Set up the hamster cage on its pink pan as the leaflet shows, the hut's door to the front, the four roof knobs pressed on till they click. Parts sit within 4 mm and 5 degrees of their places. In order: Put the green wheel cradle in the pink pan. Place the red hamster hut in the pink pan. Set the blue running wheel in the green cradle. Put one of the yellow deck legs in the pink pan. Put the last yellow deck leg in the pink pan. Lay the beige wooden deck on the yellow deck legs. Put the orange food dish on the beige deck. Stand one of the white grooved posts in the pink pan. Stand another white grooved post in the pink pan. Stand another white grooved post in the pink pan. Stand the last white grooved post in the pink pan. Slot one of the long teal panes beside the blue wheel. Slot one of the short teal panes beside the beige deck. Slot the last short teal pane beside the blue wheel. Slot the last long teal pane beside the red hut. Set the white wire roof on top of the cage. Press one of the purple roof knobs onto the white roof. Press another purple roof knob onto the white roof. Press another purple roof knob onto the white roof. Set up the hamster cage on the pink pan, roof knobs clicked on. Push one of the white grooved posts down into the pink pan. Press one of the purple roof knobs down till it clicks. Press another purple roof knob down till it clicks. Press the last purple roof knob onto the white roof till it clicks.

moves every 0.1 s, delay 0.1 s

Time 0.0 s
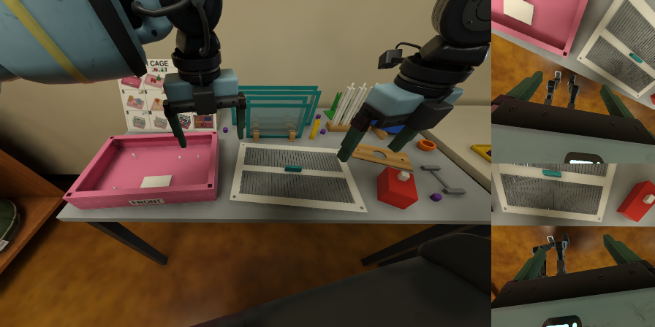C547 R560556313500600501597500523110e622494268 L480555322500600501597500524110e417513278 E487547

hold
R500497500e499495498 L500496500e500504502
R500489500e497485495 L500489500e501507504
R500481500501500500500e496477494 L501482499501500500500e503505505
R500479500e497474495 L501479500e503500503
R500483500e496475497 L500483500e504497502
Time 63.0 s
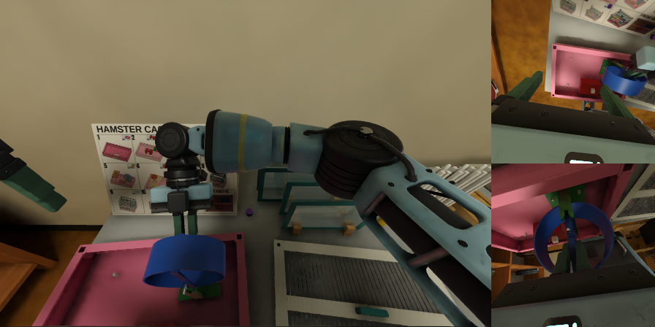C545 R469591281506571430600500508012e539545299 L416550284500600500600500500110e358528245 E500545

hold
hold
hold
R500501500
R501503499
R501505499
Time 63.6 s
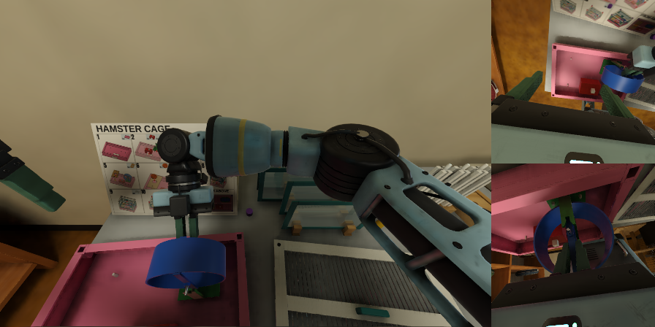C545 R469593281506572430600500508012e539545299 L416550284500600500600500500110e358528245 E500545

R501505500
R500505500
R500505500
R500506500
R500506500
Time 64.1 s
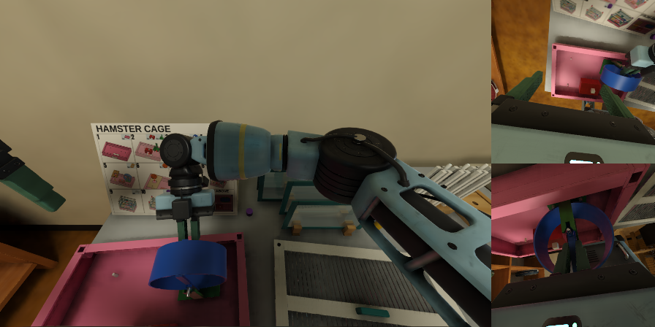C545 R469596281506572431600500508012e539547299 L416550284500600500600500500110e358528245 E500545

R500505500
R500505500
R500505500
R500505500
R500505500
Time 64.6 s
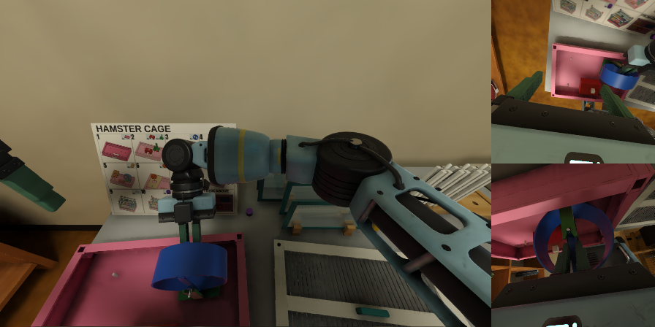C545 R469599281506572430600500508012e539549298 L416550284500600500600500500110e358528245 E500545

R500503500
hold
hold
R500500500
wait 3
R500500500500500500519
hold
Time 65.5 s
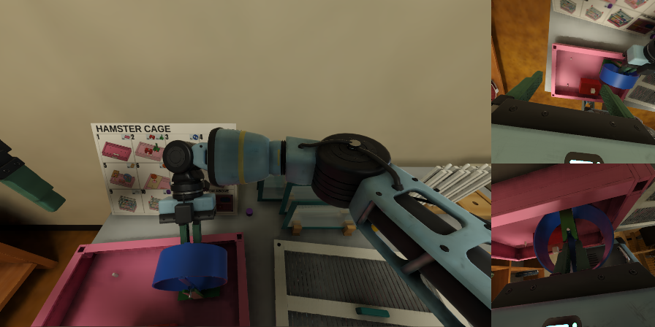C545 R469600281506572430600500508021e539549298 L416550284500600500600500500110e358528245 E500545

hold
hold
R500500504
R499498512
R499490517500500500526
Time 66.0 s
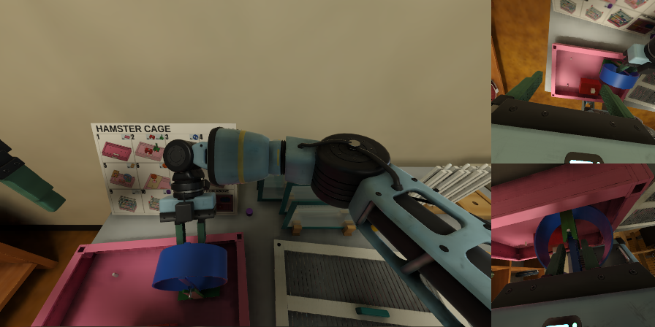C545 R469600283506572430600500508031e538549298 L416550284500600500600500500110e358528245 E500545

R502474516
R510462514502499500500
R522460516504497501500e519471505
R533467519505495501500
R542480524507495501500
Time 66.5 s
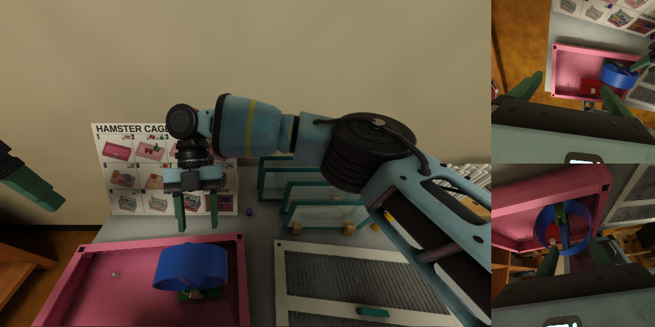C545 R478582293508575434599500512057e545538300 L416550284500600500600500500110e358528245 E500545

R547492526507494501500
R549498527507493501500e538489502
R549500528508493501500e537488500
R548500528508494501500e536487498
R548500528508494501500e534484496
